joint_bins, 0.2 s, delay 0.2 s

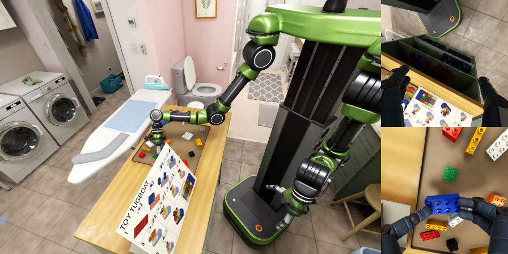R joints 28 25 76 41 -96 98, 593 -412 71, 1 0 -100, -50 -86 -1, 44, tips 0 -31 129, 12 30 131, -12 30 131. L joints 6 -16 142 -9 -101 -128, 360 211 164, 4 -40 -92, 56 77 -31, 126, tips 0 75 145, 12 -74 147, -12 -74 147. Torso joints 700. Base. Camera 787 325 880, -37 -66 -65, -84 54 -6

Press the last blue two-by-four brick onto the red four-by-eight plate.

141 104 163 113 124 64 59 128 129 127 128 127 128 128 127 128 128 128 128 128 128 128 255 128 128 128 128 128 128 128 128 128 128 128 128 128
